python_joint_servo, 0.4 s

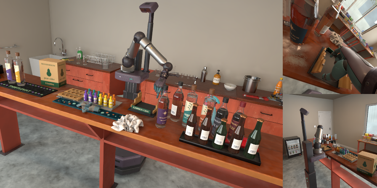R joints -45 44 27 84 -65 63 104, 414 453 127, 0 -6 -100, 100 -10 1, 47, tips 14 4 124, 15 88 126, 6 44 67, -10 41 58, -22 41 52. Torso joints 858. Base. Camera 1826 819 674, -88 -32 -35, -37 92 9
arm.servo_j([-0.780, 0.769, 0.473, 1.465, -1.137, 1.101, 1.815])
arm.gripper.move(0.047)
arm.move_thumb(0.014, 0.004, 0.124)
arm.move_index(0.015, 0.088, 0.126)
arm.move_middle(0.006, 0.044, 0.067)
arm.move_ring(-0.010, 0.041, 0.058)
arm.move_little(-0.022, 0.041, 0.052)
torso.move(0.858)
base.move(0.000, 0.000, 0.000)

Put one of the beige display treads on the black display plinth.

arm.servo_j([-0.542, 0.523, 0.442, 1.787, -1.136, 0.872, 1.746])
arm.gripper.move(0.046)
arm.move_thumb(0.015, 0.005, 0.124)
arm.move_index(0.015, 0.089, 0.125)
arm.move_middle(0.006, 0.044, 0.074)
arm.move_ring(-0.010, 0.040, 0.063)
arm.move_little(-0.021, 0.039, 0.058)
